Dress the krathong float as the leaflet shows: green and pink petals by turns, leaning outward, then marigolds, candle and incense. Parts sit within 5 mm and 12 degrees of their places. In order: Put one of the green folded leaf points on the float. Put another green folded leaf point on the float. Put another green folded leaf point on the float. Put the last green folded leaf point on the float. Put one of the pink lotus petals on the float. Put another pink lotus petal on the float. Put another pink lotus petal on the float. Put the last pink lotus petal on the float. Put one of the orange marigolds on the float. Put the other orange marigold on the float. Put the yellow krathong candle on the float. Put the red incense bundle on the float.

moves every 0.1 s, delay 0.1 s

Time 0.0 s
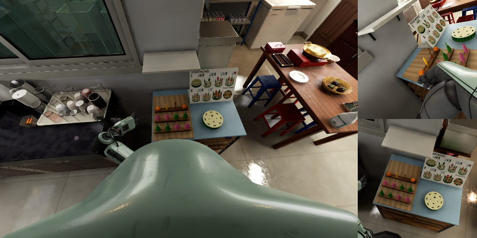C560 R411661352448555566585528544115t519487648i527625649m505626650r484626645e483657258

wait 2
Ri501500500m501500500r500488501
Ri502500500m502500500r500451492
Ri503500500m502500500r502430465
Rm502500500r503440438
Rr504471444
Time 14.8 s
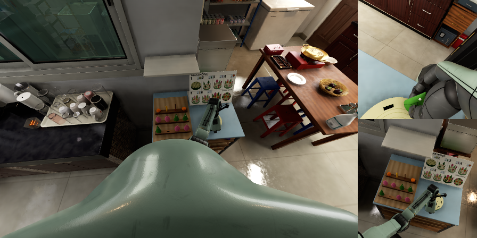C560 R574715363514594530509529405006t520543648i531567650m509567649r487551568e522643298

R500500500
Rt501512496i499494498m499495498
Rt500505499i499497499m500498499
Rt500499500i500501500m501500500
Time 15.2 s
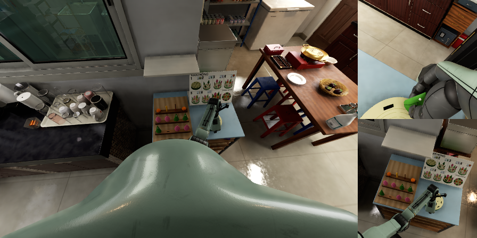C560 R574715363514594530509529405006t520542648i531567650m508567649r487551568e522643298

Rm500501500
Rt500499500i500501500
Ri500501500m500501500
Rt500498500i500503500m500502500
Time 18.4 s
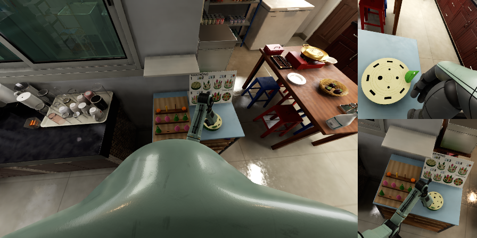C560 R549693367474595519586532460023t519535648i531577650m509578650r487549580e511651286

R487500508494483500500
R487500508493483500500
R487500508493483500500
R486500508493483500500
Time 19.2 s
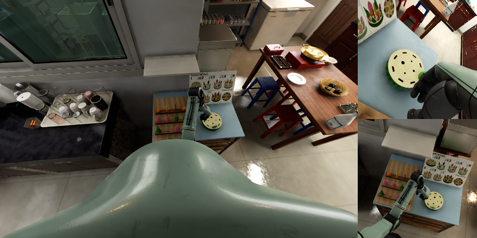C560 R537693373475595482596526503023t519535648i531577650m509578650r487549580e508647296

R487500508491484499500
R487501508491484499500
R486501507491484500500
R486500507491484500500
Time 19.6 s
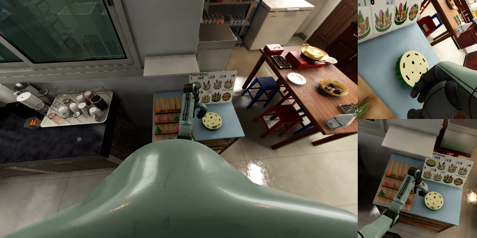C560 R532693375482591463594527523023t519535648i531577650m509578650r487549580e505644302

R486500508491484499500
R485501508492484498500
R485500507494483498500
R484500506495482498500
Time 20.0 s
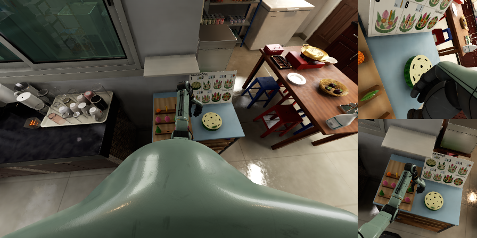C560 R526693378496585448586530541023t519535648i531577650m509578650r487549580e501641306

R484500506496482497500
R484501506496482497500
R484501506496482497500
R484501506496483497500
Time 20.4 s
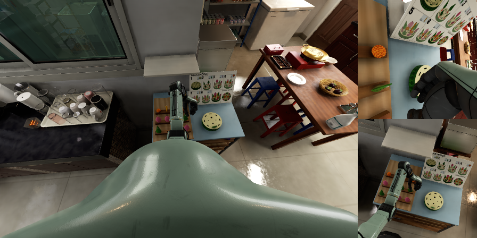C560 R520693381515581444573530562023t519535648i531577650m509578650r487549580e496641306

R484501506497483496500
R484501505497482496500
R484501504497482496500
R483502504497482496500
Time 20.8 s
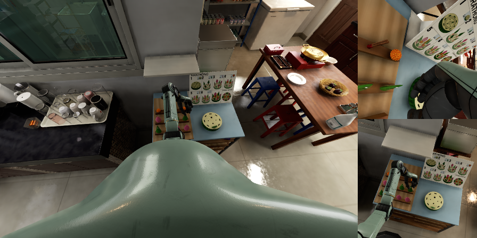C560 R514693383535577446555530578023t519535648i531577650m509578650r487549580e491642304

R484502504498482496500
R484502505498482496500
R484502504498482495500
R484502503499482495500
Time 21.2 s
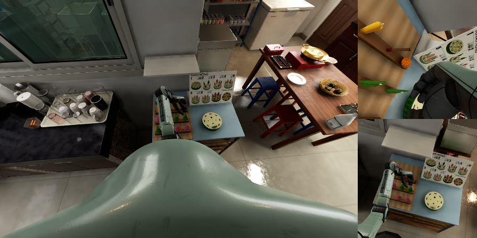C560 R507694386554572455534530589023t519535648i531577650m509578650r487549580e487645299

R484502503499482495500
R485503503499482495500
R484504504500482495500
R483505503500483495500
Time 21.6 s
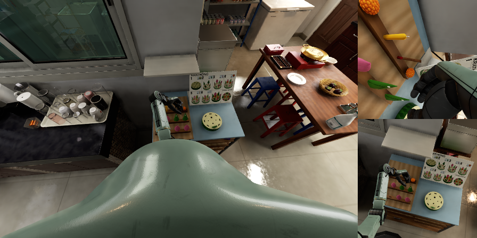C560 R501694388570566472510530595023t519535648i531577650m509578650r487549580e485648293

R481507504500485496500
R480511503501487497500
R486512501501492498500
R494511499
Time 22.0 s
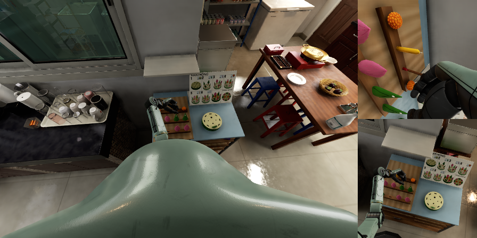C560 R493698390578561488492529595023t519535648i531577650m509578650r487549580e484649289

R499507499
hold
hold
hold
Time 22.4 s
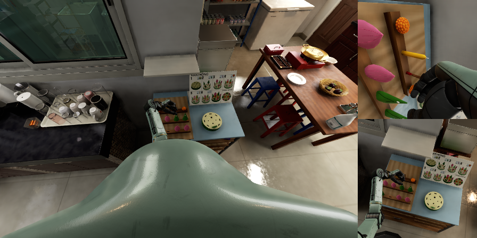C560 R492700390578561489491529595023t519535648i531577650m509578650r487549580e484650288

R500506498
R500513495499499500500
R500522492
R500528491
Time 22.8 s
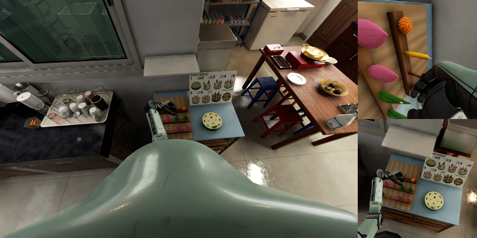C560 R492704388578561489490530595023t519535648i531577650m509578650r487549580e484650287

R501526491
R501520493t500501500i500498500m499498500
R500514496t500504500i500495500m499495500
R500509498i500495500m500495500
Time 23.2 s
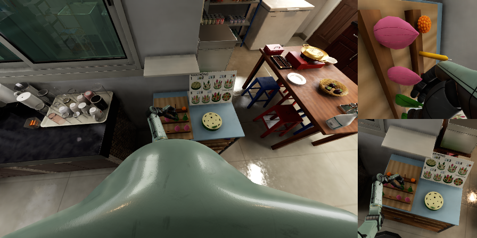C560 R493715385578561489490530595022t519535648i531576650m508577650r487549580e484651286

Rt500504500i500494500m500495500
R501501499t500504500i500494500m500495500
Ri500494500m500495500
R500500500t500503500i500498500m500495500
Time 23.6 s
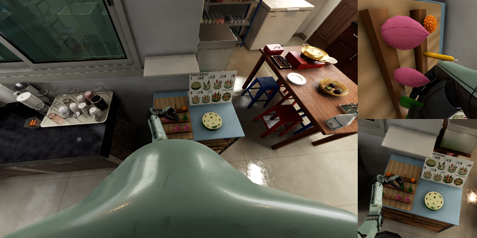C560 R493716384578561489490530595010t519540648i531569650m508570650r487549580e485651285

Rt500499500i499500499m500495500
Rm500495500
Rt500503499i499496499m500499499
Rr500500497
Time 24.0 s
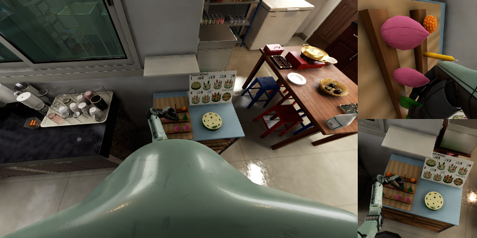C560 R492716385578561489490530595009t519540649i530569650m508566651r487549580e485651285

R500499499r500500496
R500494499m500498499
R500489499i500496499r500500497
R501483499
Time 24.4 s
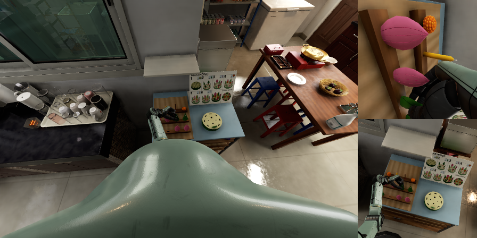C560 R492715384578561489490530595007t520542648i531569651m508567650r487549576e485651284

R502478499500500500500t500502500m500498499
R506476499500496500500
R511476497500492500500
R516481495500488500500
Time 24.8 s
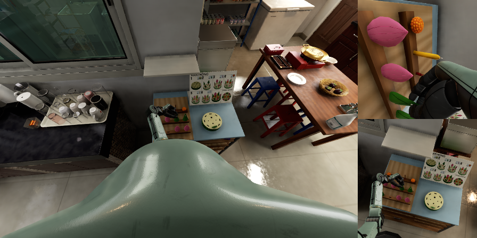C560 R494706384578562493486529595004t520544648i532569651m508566649r487549574e488653280

R513490496500491500500
hold
R501500500500499499500t500501500i499496499m500499500
R500501501
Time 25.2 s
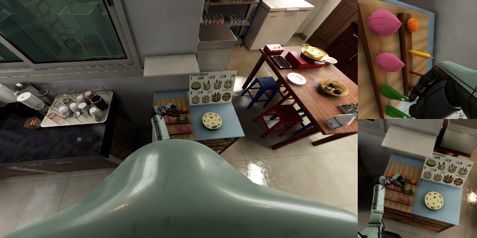C560 R498702384578562501476529593003t520544648i531567650m508565649r487549574e490655276

hold
hold
Rm500499500
hold
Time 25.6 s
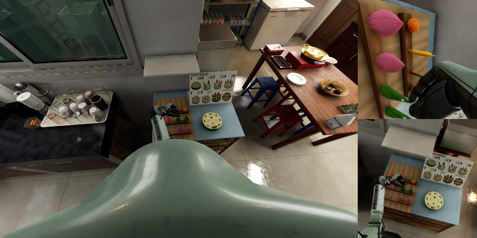C560 R498702384579562501476529593001t520545648i531566650m508565649r487549574e490655276

R500500500
hold
Rt500501500i499497499
hold
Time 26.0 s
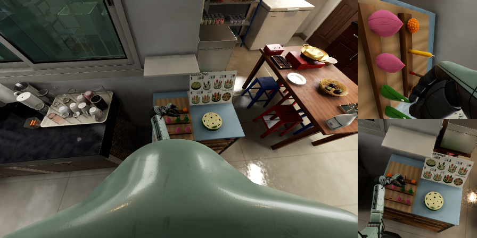C560 R498702384579562501476529593000t520545648i531565650m508564649r487549574e490655276

hold
R500499501500503500500i500497499
R498498502500507500500t500498500i500499500m500502500r500500501
R496496503500510500500t500494500i500506500m500508500r500500503
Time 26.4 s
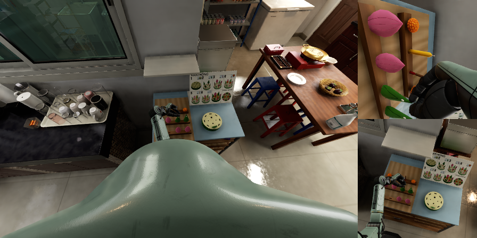C560 R498702384579562498479529593000t520546648i531565650m508564649r487549574e489654278

R494496504500511500500t500490501i500510501m500512501r500500505
R493496506500508500500t500491501i500512500m500511501
R493498505
R496499502
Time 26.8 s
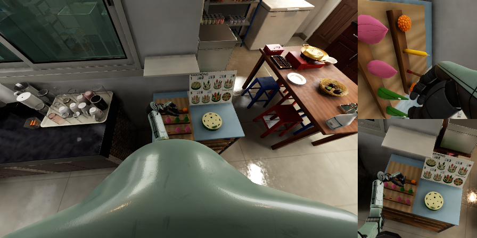C560 R495700386578562488492529595020t520537649i531575650m508576650r487549579e486651285

hold
hold
hold
R499507499
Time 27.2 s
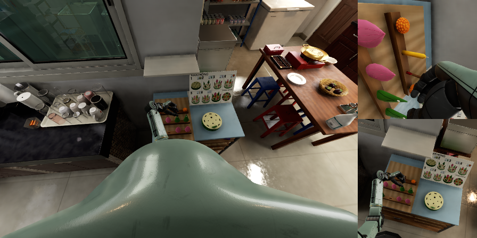C560 R494700386578562488491529595023t520535649i531577650m508577650r487549579e485651285

R499514497
R500522493
R501528491499500500500
R501527492
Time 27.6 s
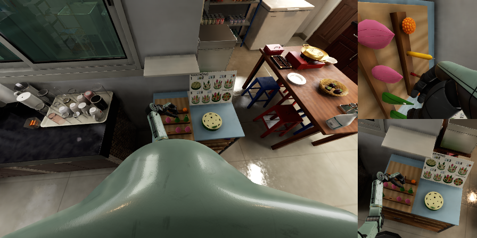C560 R494707384578561488492530595023t520535649i531577650m508577650r487549579e486652283

R500521494t500504500i500498500m500498500
R500514495t500507500i500495500m500494500
R500508496i500495500
R500504499t500506500i500495500m500494500
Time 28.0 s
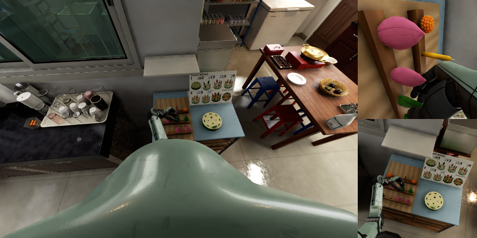C560 R495716381578561487492530595015t520540649i531574650m508574650r487549579e486652282

R500501500t500505500i500495500m500494500
Rt500505500i500495500m500494500
Rt500501499m500499499
Rt500505498i500498499m500498498r500500499
